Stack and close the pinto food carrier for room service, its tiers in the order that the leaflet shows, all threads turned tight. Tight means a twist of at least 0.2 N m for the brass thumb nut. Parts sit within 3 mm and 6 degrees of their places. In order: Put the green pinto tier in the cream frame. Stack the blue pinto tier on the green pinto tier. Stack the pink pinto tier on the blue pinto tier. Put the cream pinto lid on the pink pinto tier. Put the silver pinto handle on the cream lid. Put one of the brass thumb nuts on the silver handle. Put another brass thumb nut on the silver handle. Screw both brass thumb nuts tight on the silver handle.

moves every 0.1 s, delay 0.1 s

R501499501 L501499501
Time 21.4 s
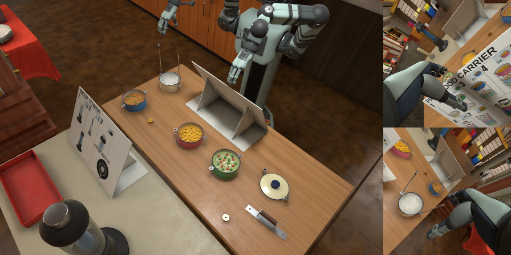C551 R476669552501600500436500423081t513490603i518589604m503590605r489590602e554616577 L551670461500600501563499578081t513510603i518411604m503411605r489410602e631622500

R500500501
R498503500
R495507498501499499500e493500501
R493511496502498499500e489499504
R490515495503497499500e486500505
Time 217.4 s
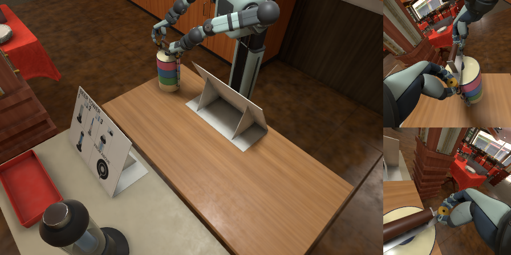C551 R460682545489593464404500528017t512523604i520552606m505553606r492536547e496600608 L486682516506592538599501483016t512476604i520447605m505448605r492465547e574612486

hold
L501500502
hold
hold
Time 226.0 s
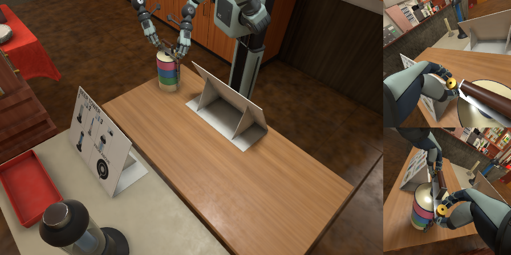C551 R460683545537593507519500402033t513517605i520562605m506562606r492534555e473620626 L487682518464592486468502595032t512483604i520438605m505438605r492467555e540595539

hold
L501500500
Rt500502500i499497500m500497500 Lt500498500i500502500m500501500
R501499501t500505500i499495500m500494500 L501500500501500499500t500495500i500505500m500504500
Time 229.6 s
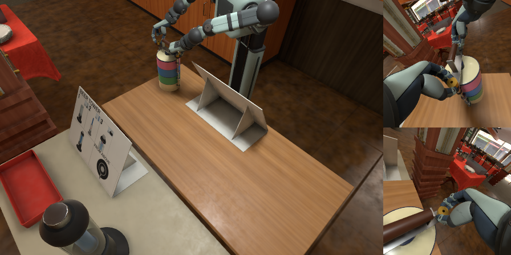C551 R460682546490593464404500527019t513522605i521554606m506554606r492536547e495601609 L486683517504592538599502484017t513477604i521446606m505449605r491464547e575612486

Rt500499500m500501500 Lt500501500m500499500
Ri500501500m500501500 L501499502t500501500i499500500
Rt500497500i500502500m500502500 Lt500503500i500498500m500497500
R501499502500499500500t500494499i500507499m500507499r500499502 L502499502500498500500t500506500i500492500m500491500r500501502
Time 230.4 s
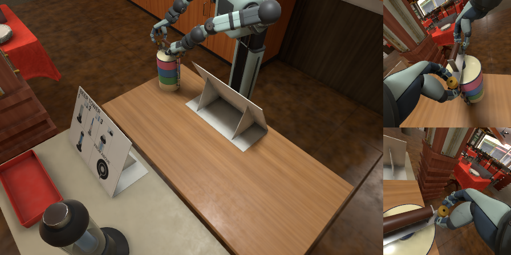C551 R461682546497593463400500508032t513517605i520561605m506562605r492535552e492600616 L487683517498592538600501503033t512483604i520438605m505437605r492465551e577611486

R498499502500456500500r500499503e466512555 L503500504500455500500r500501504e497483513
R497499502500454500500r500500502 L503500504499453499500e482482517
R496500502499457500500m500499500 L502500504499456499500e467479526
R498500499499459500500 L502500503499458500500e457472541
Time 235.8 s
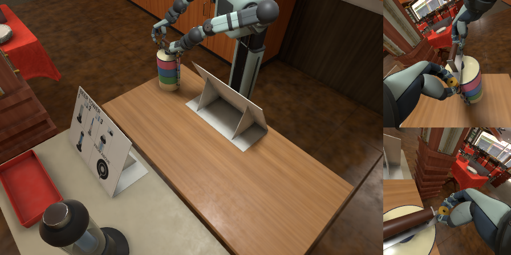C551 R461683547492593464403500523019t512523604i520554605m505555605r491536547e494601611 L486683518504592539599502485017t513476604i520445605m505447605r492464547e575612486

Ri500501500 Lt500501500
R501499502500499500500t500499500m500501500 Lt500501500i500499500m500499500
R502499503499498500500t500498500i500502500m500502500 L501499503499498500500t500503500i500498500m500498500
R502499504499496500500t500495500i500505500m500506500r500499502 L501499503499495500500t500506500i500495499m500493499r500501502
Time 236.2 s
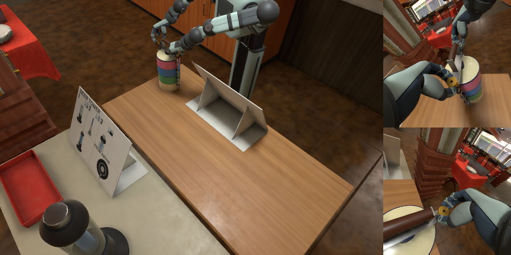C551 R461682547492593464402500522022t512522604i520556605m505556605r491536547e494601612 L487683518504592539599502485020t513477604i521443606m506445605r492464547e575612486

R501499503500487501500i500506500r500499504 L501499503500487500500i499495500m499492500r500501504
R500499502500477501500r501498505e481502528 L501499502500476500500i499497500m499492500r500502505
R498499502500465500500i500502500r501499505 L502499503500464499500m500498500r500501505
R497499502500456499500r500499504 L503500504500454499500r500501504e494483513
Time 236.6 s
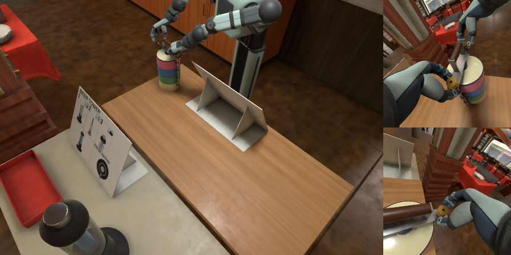C551 R462682547501593463400500496032t512517604i520562605m505562605r492534552e486601625 L487683518494592539599501513032t513482604i520438605m505437605r492466551e578608488

R497499502500456500500r500500503 L503500504499454499500m500502500r500500503e480486515
R498499501500459500500 L502500503499457500500e466481526
R498500499500460500500 L503500501499458500500t500500501
R499500498499459500500 L503499502499458500500
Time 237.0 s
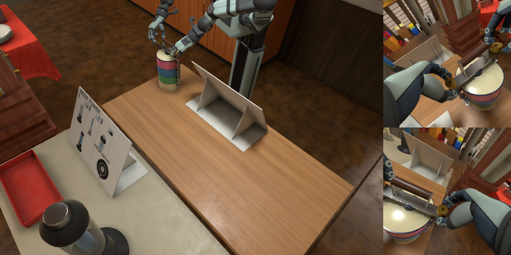C551 R461682547524593472423501436032t512517604i520562605m505562605r492534555e477609642 L487683519472592526569501573032t513483604i520438605m505438605r492466555e565599501

R500499499499458500500 L502499503499457500500
R500499499500455500500 L501499504499453500500
R500500498500452500500 L501500504499449500500e454500569
R501500497500458500500 L501500503499456500500e466505559
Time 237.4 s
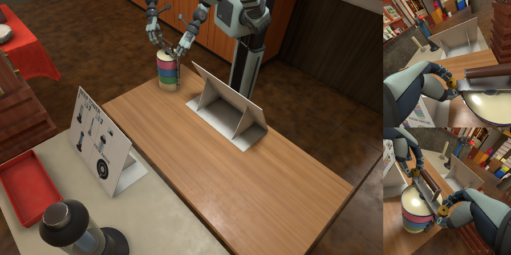C551 R461682547537593493479500402032t512517604i520562605m505562605r492534555e473616636 L487682519461592502508502600032t513483605i520438605m505439605r492466555e546593530

R503500498500468500500 L501500503499467500500
R504499498500482500500 L503499502500481500500
R503499499500494500500 L503499501500493500500
R503499500
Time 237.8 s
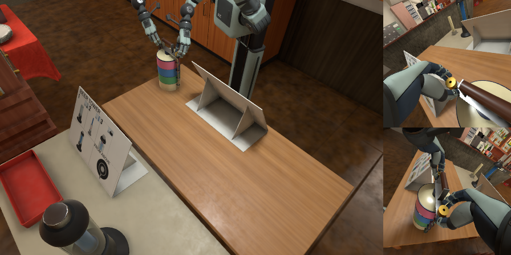C551 R461682547537593507520500402032t512517604i520562605m505562605r492534555e473619628 L487682520464592485466502594032t513483605i520438605m505439605r492466555e540595540

hold
hold
hold
R501500499
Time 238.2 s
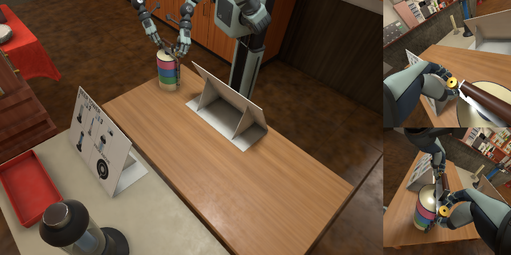C551 R461682547537593507520500402032t512517604i520562605m505562605r492534555e473619628 L487682520464592485466503594032t513483605i520438605m505439605r492466555e540595540

R502500498
hold
hold
hold
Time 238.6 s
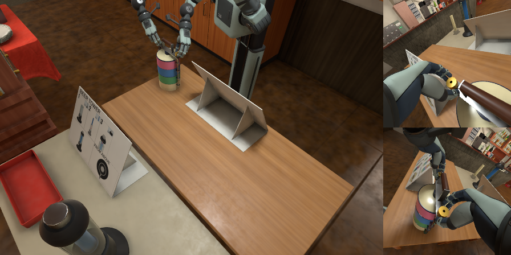C551 R461683546537593507520500402032t512517604i520562605m505562605r492534555e473619628 L487682520464592485466503594032t513483605i520438605m505439605r492466555e540595540

R500500500t501503500i500498500m501497500 L501500500502500500500t500497499i500502500m500502500
R500500499500500501500t501505500i500496500m501495500 L501500499t500494499i500505500m500504500
Ri500496500m500495500 L501500498501500500500t500495500m500504500
R501499499t500504500i500496500m500494500 Li500505500m500504500
Rt500499500i500496500m500494500 L502499499t500497500i500505500m500504500
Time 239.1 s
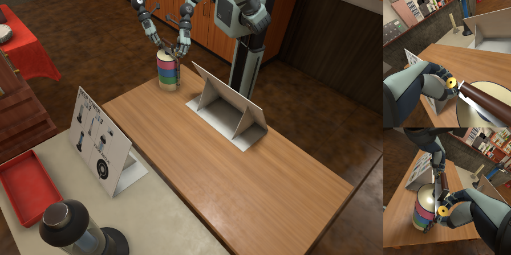C551 R461683546536593507520500402024t513521605i520558605m505557606r492534555e473619627 L487683519465593487466501594023t513478604i520443605m505442605r492466555e540595539

R501499499t500499500i500496500m500494500 Lt500502500i500505500m500504500
Ri500496500m500499499 Li500505500m500504500
Ri500495500m500500499 Lt500501500i500500499m500505500
Ri500495500 Lt500498500i500501500m500499500
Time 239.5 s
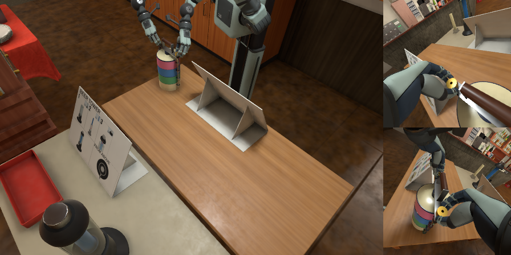C551 R461683545536593507520500402022t513519605i520553605m505553605r492534555e473620627 L487682519465593487466501594020t513480605i520447606m505447605r492466555e540595539

Ri500495500 Lt500492498i500503499m500501499
Rt500505499i499499499m500498499 Lt501490498i499505499m500502499r500500497
R501500501500502500500t501511498i499497499m500496499r500500498 L501500500500502500500t501493499i499504499
R501500502500511500500t501516496i499494497m499494498 L501500499500511500500t501493499i499505499m500503499
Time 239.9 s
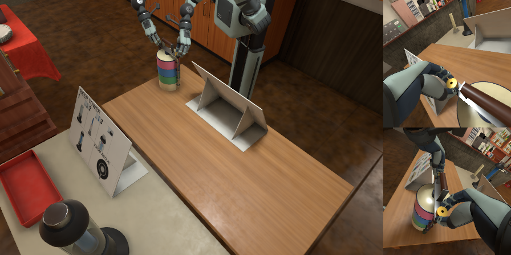C551 R461683546536593507519500402020t513520605i520552606m506553605r492534555e473619627 L487682519465593487467501594018t513478604i520447605m505447605r492466553e540595539

R501499502500522500500i499493497r500500497 L502500498501523500500t501491498m500503499r500500498
R501499502500536500500t501514496i499491497m499492497 L501500498501538500500t501490497i499506498m500504498r500500498
R501499502500545500500t502509498i498493498m500495498r500500498 L500500497501548500500t500489497i499507498m500505498r500500498
R501499503500545500500t503510498r500500498e505489522 L500500497501547501500r500500498
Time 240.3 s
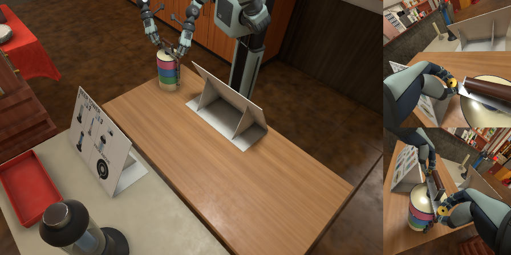C551 R460683546536593492477500403016t511523604i521552605m505552605r492534552e474614639 L487682519463593504511500599017t513477604i520447606m505447605r492466551e552590525

R501499502500542500500t503511498i498492498m500495498r500500498 L500500498500544501500i499508498r500500498
R502499502500541500500t504513497m500494498r500500498 L499500499500543500500t501488497r500499498
R502499502500541500500t503514496i499491497r500500498 L499500500500543500500i499509498
R503499502500541500500r500501498 L499500500500544501500t502487496i499509497m500506498r500499499
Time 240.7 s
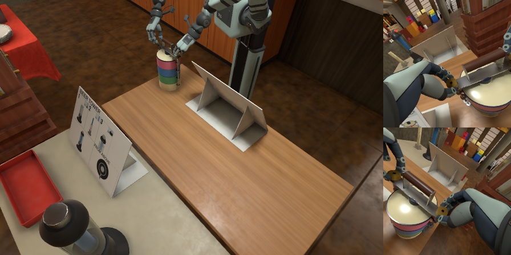C551 R460683547524593472423501437017t512522604i520552606m505551605r492534550e478608639 L487683518473592527570500571017t512477604i520448606m505447604r492465548e570599498

R504499502500543500500 L498500501500547501500t502486496
R504499502500546500500t504514496r500501499e526486446 L497500501500549501500r500499499
R503499501499540500500 L498499502499542501500
R503499501499529501500 L499499502499531501500
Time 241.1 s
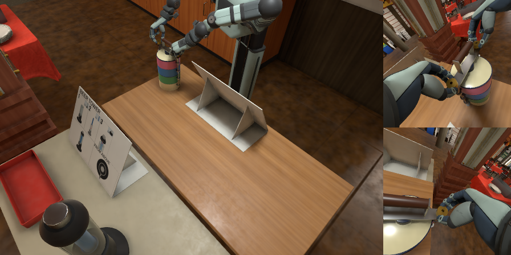C551 R460683547501593463400500497016t511523604i521551605m505552605r492535548e488602619 L486683518496592539599500510016t513477604i521448606m505448604r492464547e576610487

R502499501500517500500t505513497m500494497r500501499 L500499503499517501500
hold
R501499501500501500500t505512497 L501499502500501500500
Rt505511497i498492497m500496498
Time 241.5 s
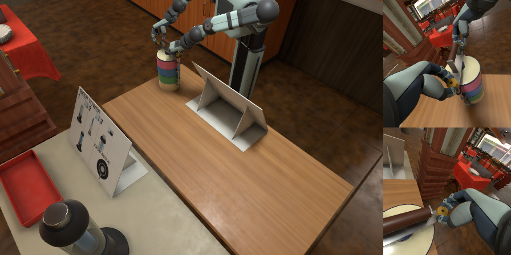C551 R460683547493593464402500518016t512522604i521551605m505551605r492536547e491601613 L486683518503592538599501488016t512477604i521448606m505448604r492464547e575611487

Rt504510498i498493498m500497499
Rt503508498i498494498 Lt502488497i498507498m500504499
Rt501503500i500498500m500499500 Lt501496499i499503499m500502499
Rt500499500i501500500m500500499 L501499502t500501500i501500500m500500499
R501499501500501500500 L501499502500501500500i501500500m500499500
Ri500501500m500501500 Lt500501500i500499500
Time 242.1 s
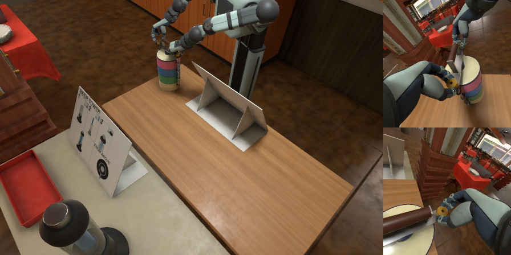C551 R460683547493593464402500518019t511521605i521552606m505552605r492536547e492601613 L486683519504592538599501488019t512478604i521447606m505447604r492464547e574611487

Rt501499500m500501500 Lm500499500
R502499501t501497500i500503499m500503500 Lt500503500i499497500m500497500
R502499501500498500500t501494500i500508499m500508500r500499502 L502499501500498500500t500506500i500492499m500492500r500501502
R502499501500496500500t500496500i500510499m501509500r500499504 L502499500500496500500t500505500i500492499m500491500r500501504e502503498
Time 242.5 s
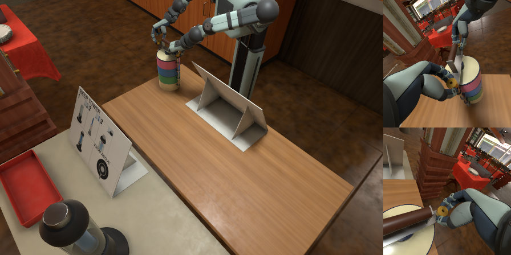C551 R461683547493593464402500519024t512519604i521555605m505555605r492536547e492601613 L486683519504592539599501487023t512480604i520444606m505444605r492464547e575611487

R501499502500489500500t500499500i499507500m501508500r500499504 L502499500500488500500t500502500i500495500m500494500r500502505e506502498
R500500502500479500500i499502500m500502500r500499505 L503500501500478500500m500499500r500501505
R498500502500466500500r500499504 L503499503499465500500r500501504
R497500503500456500500r500499504 L503500504499453499500r500500503e492480516
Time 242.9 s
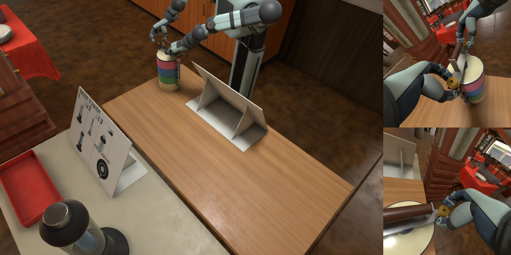C551 R461683546502593464400500494034t512516604i520563605m505563605r492534553e486602625 L487683518494592538599501514033t512484604i520438606m505438605r492466553e578609488

R496499503499455500500i500499500 L502500505499453499500e477482519
R496499501499458500500 L502500504500457500500e465479527
R498499498500460500500 L502500502500458500500e455472543
R500500498500460500500 L503499501499458500500
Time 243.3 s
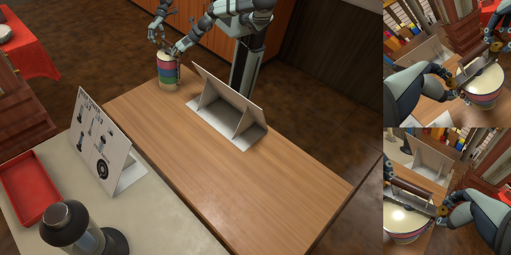C551 R460683547525593472425500434033t512517604i520562605m505562605r492534555e476610642 L487683519472592526568500573033t512483604i520438606m505438605r492466555e565599500

R500500499500459500500 L503499502499457500500
R500500499500456500500 L501499504499453500500
R500500498499453500500 L501500504499450500500e455499570
R501500497499459500500 L501500504499456500500e467504561
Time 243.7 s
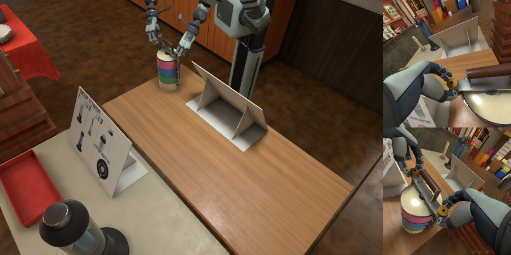C551 R461683547537593493481500402033t512517604i520562605m505562605r492534556e473617636 L487682519462592502507501600033t512483604i520438606m505438605r492466555e545593530

R502500498500470500500 L501499503499467500500e477508539
R504499499501482500500 L502499502500481500500
hold
R503499500500499500500
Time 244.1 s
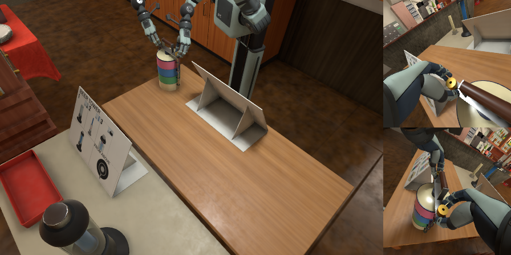C551 R460683547537593507520500402033t512517604i520562605m505562605r492534556e472620628 L487682520465592485466502594033t512483604i520438606m505438605r492466555e540595540

L502499500
Rt500501500 Li499502500
Rt500505500i500496500m501497500 Lt501496501i500506500m500504501
R501500499500501500500m501496500 L501500499501500500500t501495501i500506500
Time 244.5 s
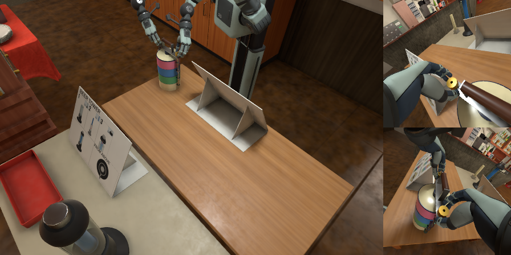C551 R461683547537593507520500402032t512517604i520561605m505562605r492534556e472620628 L487682520465592486466502594032t512483604i520439606m505439605r492466555e540595540

R502500499t500505500i500496500 L502500499t500495500i500506500m500505500
R502500499t500504500i500496500m500496500 L503499499t500494500i500506500m500506500
R502499499t500499500i500496500m500496501 L502499499t500494500i500506500m500506500
Rt500499500i500496501m500496501 Lt500499500i500507500m500505500
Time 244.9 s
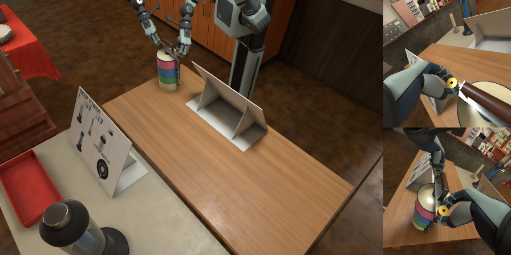C551 R461683546537593507519499402022t512521605i520556605m506557605r492534556e472620628 L488682520465593486466501594020t513478605i520446606m505445606r492466555e540595539

R502499499i500496500m500495500 Lt500500499i499501499
Ri500495500m499500500 Lt501491498i499504499m500502499
Ri500494500 Lt501484496i499506498m500503498r500500498
Rt501503500i500499500m500499500 Lt502480494i499508497m500505497
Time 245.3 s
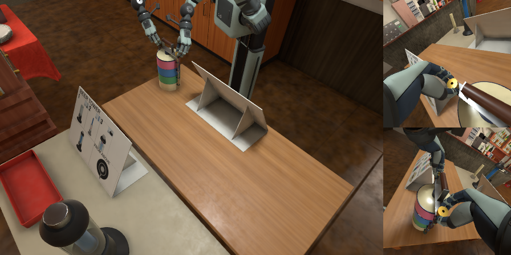C551 R461683546537593507520500402021t512519605i520552606m505554606r492534556e472620627 L488682519465593486466501594018t512479605i520448606m505448605r492466555e540595539

Rt501509498i499497498m500495498r500500499 Li499509497r500500497
R501500500501501501500t501511498i499496498m500494498r500500497 L502499499500501501500t502482495i498509497
R501500500500510501500t501511497i499495498 L502499498500509501500t502483495r500500498
R501499501500521500500i499494498 L502500498500520500500r500500498
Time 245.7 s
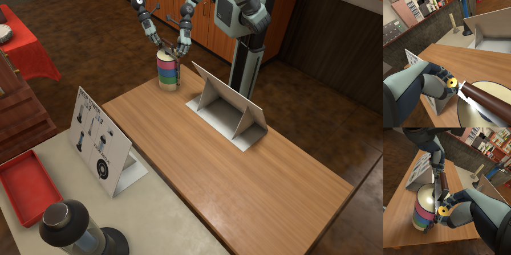C551 R461683546537593507517500401018t512521605i520551605m505553605r492534554e472619629 L488682519464592487469501595016t512477605i520448606m505448605r492466552e541594538

R501499502500534500500t501511497r500500498 L502500497500533500500
R501499503500546500500r500500498 L501500496501543500500r500500498
R501498504500550500500t502512497i498494498m500495498r500500498e505489526 L501500497501547500500
R501499503500548500500t503512497i498492497m500494497r500500498 L500500498500545500500r500500498
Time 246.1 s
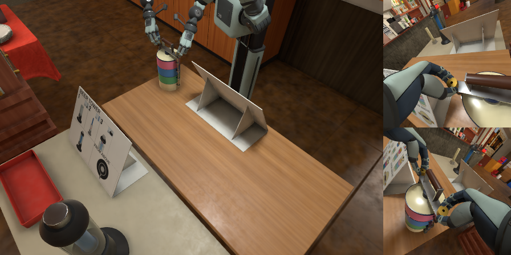C551 R461683546535593485460500408018t511522604i521552605m505553605r492534551e474614642 L487682519463592508522500597016t513476605i520447606m505448604r492466550e555591521

R501499503500546500500t503513497i498491497m500493497r500500498 L499500498500543500500
R502498503500544501500r500500498 L499500499501543501500
R503498502499545501500r500501498 L499500500500544501500i498511496r500499499e541539442
R503499502499548500500t502509498i499494498m500496499 L499500500500546501500
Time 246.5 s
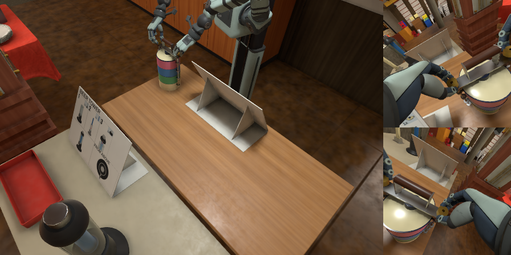C551 R460683547516593467411500455017t512522604i520551605m505553605r492534549e481605633 L487683519475592530577500563016t513476605i520447606m505448604r492466548e574602494

R504499502499548499500t503511498i499493498m500495499 L498499501500545501500
R503499502499540500500t503513497m500494498r500501499 L499499501499538501500
R503499502499530500500t504514496i498492497 L499499502499529501500t501484495i499511497r499499499
R502499502500516499500 L500499503499515500500
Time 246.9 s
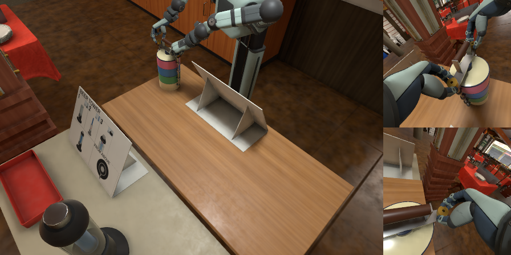C551 R460683547491593463403499522017t511522604i521551605m506553605r492535547e492602612 L487683518497592539600502503016t513476605i520447606m505448604r492465547e577612486

R501499502500506499500r500501500 L501499503500505500500
hold
L501499502
hold
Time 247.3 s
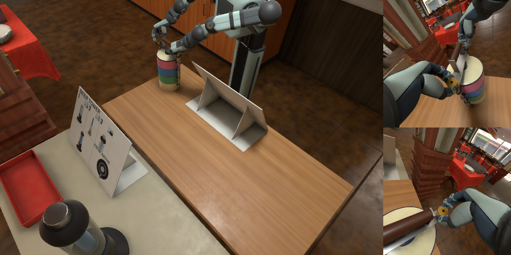C551 R461683547490593464404500527017t511522604i520551605m506553605r492536547e493602610 L487683519499592539600502499016t513476605i521447606m505448605r491464547e577612486

hold
hold
R501498503
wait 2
Rt504511497i499493498m499495498 Lt501487497i498509497m500504499
Rt501504499i500497499m500498499 L501499502499501500500t500495499i499504499m500501500
R500498503500501500500t500499500i500501500m500501500 Lt500501500i500499500m500500499
Lm500499500
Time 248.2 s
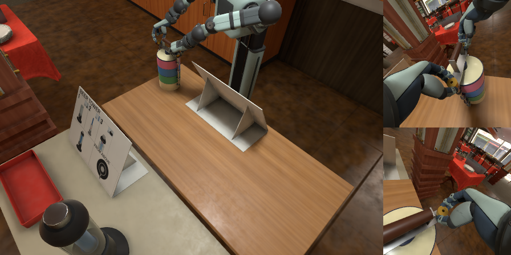C551 R461683548490593464404500527019t512521604i521552605m505553605r492536547e493602610 L487683519499592539600501498017t512477605i521446606m506447605r491464547e577612486

R501499502i499501500m500501500 Lt500501500i500499500
Rt500500499i500501500m500502500 Lm500499500
R502499501500498500500t500498500i500503500m500503500 L501499501500499500500t500503500i500498500m500498500
R502499501500495500500t500494500i500508500m500507500r500499502 L502499501500496500500t500505500i500493499m500493500r500501502
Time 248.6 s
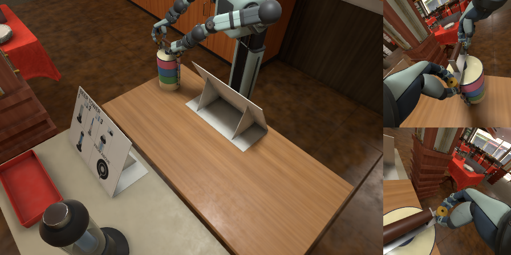C551 R461683548490593464404500528022t511520604i520554605m506555605r492536547e493602611 L487683519499592539600501498020t512478605i521444606m505446605r491464547e577612486

R501499502500487500500t501495500r500499504 L502499502500487500500t500506500i499492499m500490500r500501504
R499499502500477501500t501498500r500499504 L502499502500477500500t500503499i499495499m500494500r501501504
R498499502500464500500t501501500m500502500r500499505e471507546 L503499503500466500500t500501500i499499500m500499501r501501505
R497500502500455500500r500499504e469512557 L503500504500458499500m500501500r500501505e485479518
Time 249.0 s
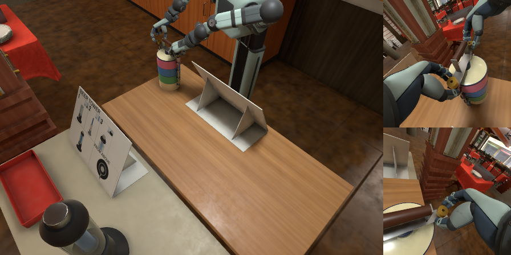C551 R461682547499593464400499500033t512515604i520561605m506561605r492535551e486602624 L487683518489592538597501525033t512483604i520437605m506437605r491465551e578608488

R496500502499454500500r500499503e477513551 L502500504499457499500e470479523
R497499501499456500500 L502500503499458500500r500500502e459475536
R499499499500457500500r500500501 L502500502499458500500
R499500498500455500500 L502499502499458500500
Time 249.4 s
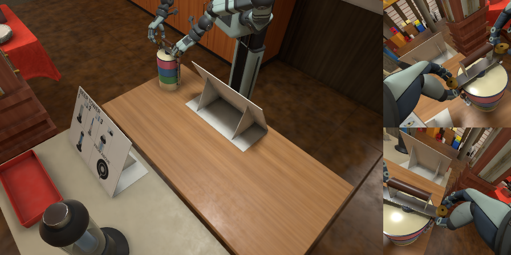C551 R461683548523593471422500437032t512517604i520561606m506562605r492534555e477609642 L488683519469592523563501578032t512483605i520438606m505438605r491466555e562596505

R499500498500454500500 L502499503499456500500
R500500497500451499500 L502500504499453500500
R501500497500451500500 L502500504499453500500e461504560
R501500497499460500500 L501500503499462500500e472508546
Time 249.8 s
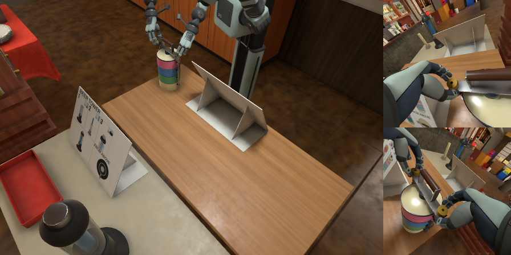C551 R460683547537593494484500401032t512517604i520561606m506562605r492534555e473616635 L488682520462592498500502600032t512483605i520438606m506438605r492466555e544593533

R503500498500472500500 L501499502500473500500e482508532
R504499499500485500500 L502499501500486500500
hold
hold
